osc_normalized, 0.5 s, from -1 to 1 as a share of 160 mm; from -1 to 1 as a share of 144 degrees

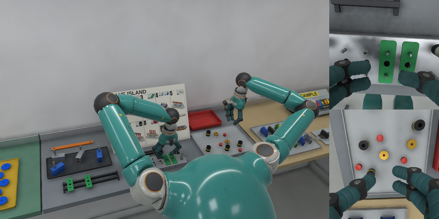R 435 -335 156, 0 0 -100, 100 1 0, 22, tips 0 -20 145, 12 19 146, -12 19 147. L 384 42 56, 1 1 -100, 1 -100 -1, 33, tips 0 26 130, 12 -24 131, -12 -24 131. Base. Camera -485 438 982, 76 -32 -57, -35 -94 7

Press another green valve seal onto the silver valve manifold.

[0.000, 0.000, 0.000, 0.000, 0.000, 0.000, 0.64, 0.000, 0.000, 0.000, 0.000, 0.000, 0.000, 0.000, 0.000, 0.000, -0.004, 0.366, 0.227, 0.002, -0.002, 0.169, 0.48, 0.000, 0.000, 0.000, 0.000, 0.000, 0.000, 0.000, 0.000, 0.000, 0.000, 0.000, 0.000]
